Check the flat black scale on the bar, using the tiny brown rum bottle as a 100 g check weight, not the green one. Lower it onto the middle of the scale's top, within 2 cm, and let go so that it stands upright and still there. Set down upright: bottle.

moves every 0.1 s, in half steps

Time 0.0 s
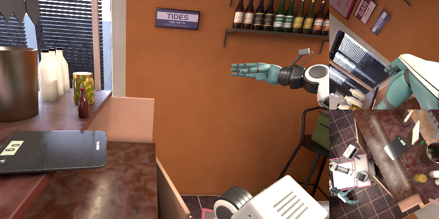C519 R568520435401508507507500600096t515488623i521606624m504606625r487607622e634578330

R501498497t500501500i500499500m500499500r500499500
R492498497499500498500t500511501i500488501m500488500r500488500
R477498497500498496500t500509502i500494502m500495500r500492500
R450500495501498491500t500521503i500489502m500492500r500492500
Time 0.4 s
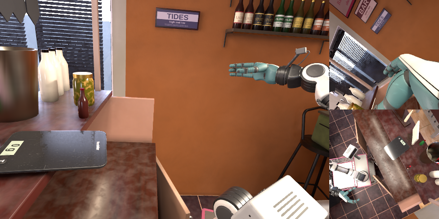C519 R565520435401510506506499600087t515497625i521598626m504599625r488598622e633577330

R424502495501498487500t500503501i500499500m500499500
R404504493501496482500t500515500i500491500m500495500
R393504493500494480500t500494498i500501498m500497500
R390504492500496480500t500502500i500499500m500496500
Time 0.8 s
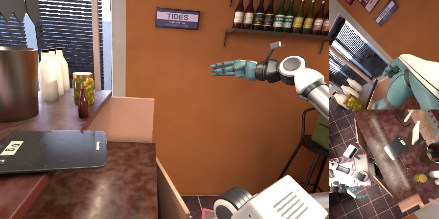C519 R545522434403523504504499600072t515506625i521592626m504594625r488595622e627569331

R388504492500496480500t501516499i500490500m500492500
R388506492500496480500t500495499i500502500m500501500
R391506494500494480500m500503500
R390506492501494482500
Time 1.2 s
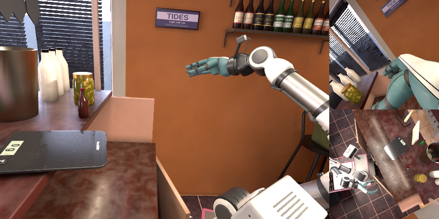C519 R521524432407537501500498600076t515503625i521593626m504594625r488595622e616559335

R390506492501496482500
R392506491500496480500
R390508492500496480500
R388510492500494480500
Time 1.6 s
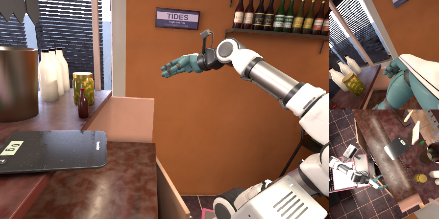C519 R498527431413549499497498600080t515500624i521594626m504594625r488595622e603550340

R392510491501494482500
R390514492501496482500
R390514492500496480500
R392516491499496481500
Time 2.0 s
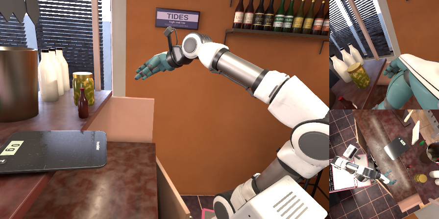C519 R475531430421562496494498600080t515500624i521594626m504594625r488595622e588543347

R395518492499494483500
R395524492501494482500
R397528491501496482500
R406530492501496482500
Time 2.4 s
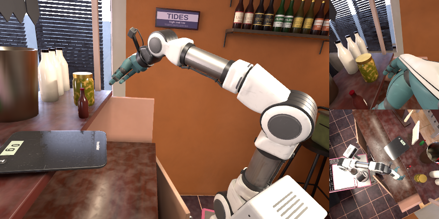C519 R454537428431572494490499600080t515500624i521594626m504594625r488595622e574537358

R423530491500496485500
R448526494500496489500
R469520493500498494500
R485510495
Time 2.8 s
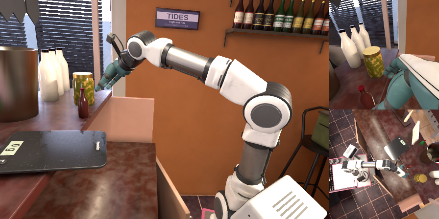C519 R443543427436577492489500599080t515500624i521594626m504594625r488595622e566534368

R494504496
hold
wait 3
R503496497
R505494496
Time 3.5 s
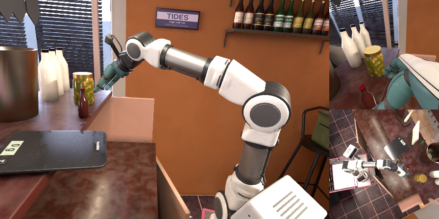C519 R443543427436577492488500599080t515500624i521594626m504594625r488595622e566534369

hold
R506494498
hold
hold
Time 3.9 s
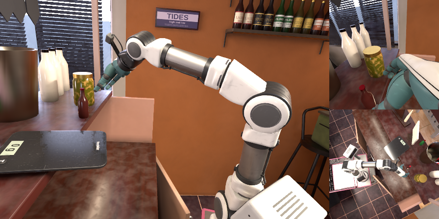C519 R443542427436577492488500599080t515500624i521594626m504594625r488595622e566534368

R494508496t500506500i500497500m500495500r500496500
R485520495t500512500i500490500m500488500r500489500e489500500
R470538495i500490500m500488500r500489500e482500503
R463548494t500505500i500491500m500495500r500496500
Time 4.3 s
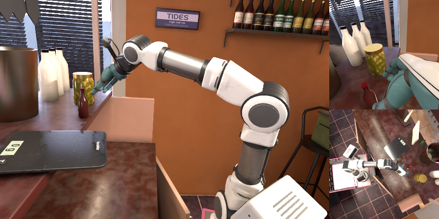C519 R440547427436577492488500599061t515509624i521586626m504584625r488586622e564534369

R459552495t500503500i500496500m500498500r500496500
R464546496t500503500i500500499m500499500
R467540494t501510499i500497499m500496499
R474530496t500503500i500498500m500498500
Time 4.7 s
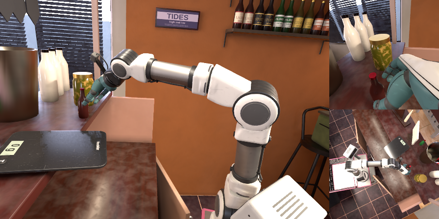C519 R431557426436577492488500599052t515514624i521582625m504581625r488582622e559534371

R483520496t500498500i500500501m500501500
R490514496i500501500m500502500
Ri500501500m500501500
Rt500498500
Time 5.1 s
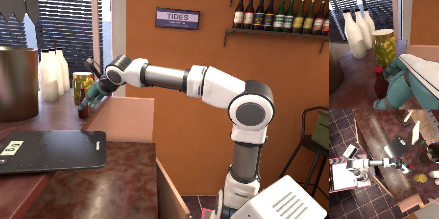C519 R428561426436577492488500599054t515513624i521581625m504582625r488582622e557535371

hold
hold
Rt500505500i500495500m500495500r500495500
hold
Rt500505500i500495500m500495500r500495500
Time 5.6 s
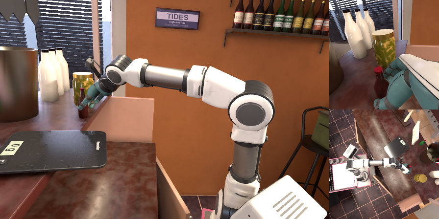C519 R428561426436577492488500599046t515516624i521578626m504578625r488578622e557535371

Rt500504500i500495500m500495500r500495500
Rt500504500i500495500m500495500r500495500
Ri500495500m500495500r500494500
Rt500504500i500495500m500495500r500494500
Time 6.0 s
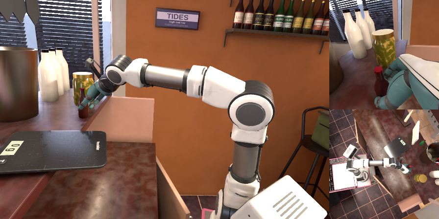C519 R428561426436577492488500599037t515520624i521572626m504571625r488571622e557535371

Rt500504500i500494500m500495500r500494500
Rt500504500i500494500m500495500r500494500
Rt500499500i500494500m500499500r500494500
Rt500509498i500495498m500498499r500497500
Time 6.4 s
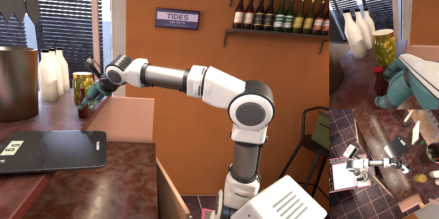C519 R428561426436577492488500599032t515520625i521566626m504568625r488564622e557535371

Rt501520495i500492497m500496498
Rt502528492i499488496m500494498
Rt503525493i499487496m500493498
R501490497i499485496m500491497r500499500
